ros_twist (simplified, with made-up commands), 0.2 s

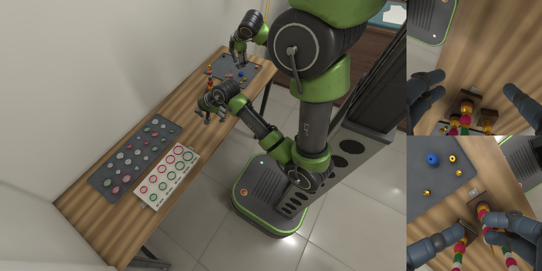R 421 -159 996, 0 1 -100, -87 50 1, 21, tips 0 -19 129, 12 18 130, -12 18 131. L 373 144 938, 10 -25 -96, 93 36 0, 71, tips 0 45 145, 12 -43 146, -12 -43 147. Base. Camera 29 603 1629, 38 -42 -82, -82 -57 -8

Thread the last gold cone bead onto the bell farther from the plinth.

right_twist: {linear: {x: -0.009, y: -0.133, z: -0.186}, angular: {x: 0.00, y: -0.01, z: -0.55}}
right_gripper: {position: 0.021}
right_thumb: {thumb_x: 0.000, thumb_y: 0.000, thumb_z: 0.000}
right_index: {index_x: 0.000, index_y: 0.000, index_z: 0.000}
right_middle: {middle_x: 0.000, middle_y: 0.000, middle_z: 0.000}
left_twist: {linear: {x: 0.000, y: 0.000, z: 0.000}, angular: {x: 0.00, y: 0.00, z: 0.00}}
left_gripper: {position: 0.072}
left_thumb: {thumb_x: 0.000, thumb_y: 0.000, thumb_z: 0.000}
left_index: {index_x: 0.000, index_y: 0.000, index_z: 0.000}
left_middle: {middle_x: 0.000, middle_y: 0.000, middle_z: 0.000}
cmd_vel: {linear: {x: 0.000, y: 0.000}, angular: {z: 0.00}}
